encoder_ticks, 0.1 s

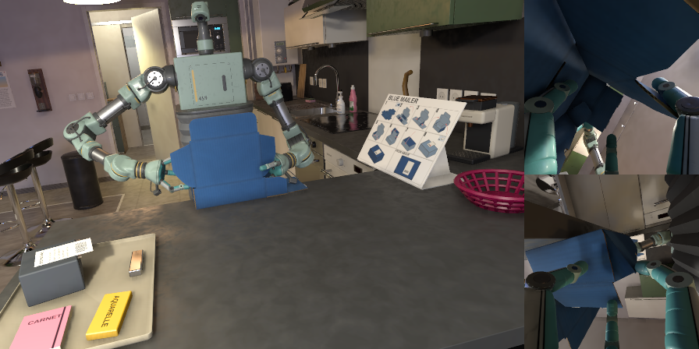R joints 10 64 -48 114 -42 38 16, 342 -147 76, 21 96 -19, -69 29 67, 77, tips 0 -46 146, 40 24 146, -40 24 146. L joints 2 24 -13 105 -94 56 -26, 449 67 78, 43 -90 -5, 81 37 45, 120, tips 0 71 147, 55 -32 149, -60 -35 147. Torso joints 479. Base. Camera 1639 -141 451, -94 19 -30, 22 97 -9
2161,2774,1505,3342,1569,2484,2229,77,0,-46,146,40,24,146,-40,24,146,2065,2316,1898,3242,979,2682,1755,120,0,71,147,55,-32,149,-60,-35,147,479,0,0,2048

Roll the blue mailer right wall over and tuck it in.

2176,2760,1519,3343,1536,2468,2179,76,0,-47,146,40,23,146,-39,23,147,2061,2311,1896,3218,986,2686,1725,142,0,71,147,95,-51,128,-60,-35,147,478,0,0,2048
